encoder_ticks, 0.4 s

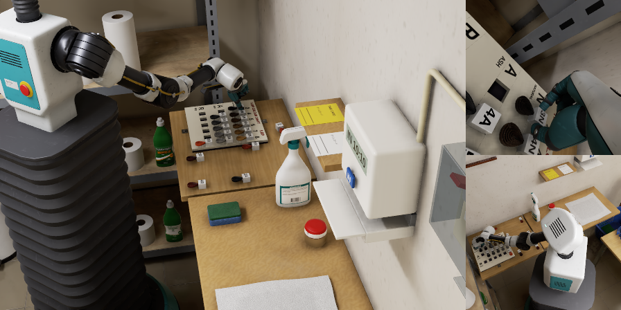R joints 42 2 43 22 -46 -55, 662 -221 852, 22 -19 -96, 77 63 5, 10, tips 14 31 124, 15 67 125, 7 45 63, -10 43 56, -22 42 51. Torso joints 454. Base. Camera -1058 -1338 2092, 67 46 -58, 53 -85 -5
2520,2073,2540,2298,1526,1418,10,14,31,124,15,67,125,7,45,63,-10,43,56,-22,42,51,454,0,0,2048

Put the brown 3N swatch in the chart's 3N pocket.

2517,2075,2593,2282,1463,1449,14,15,28,124,15,68,125,7,45,63,-10,43,56,-22,42,51,454,0,0,2048
